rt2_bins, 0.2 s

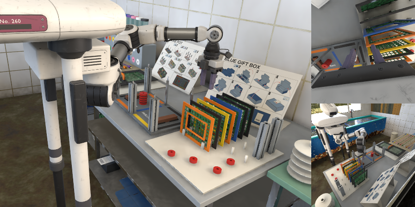R 749 -2 1010, 0 0 -100, -2 -100 0, 47. Base. Camera -85 -803 1405, 53 75 -41, 83 -55 6

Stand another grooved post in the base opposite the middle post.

0 130 90 124 129 128 130 147 128 128 128
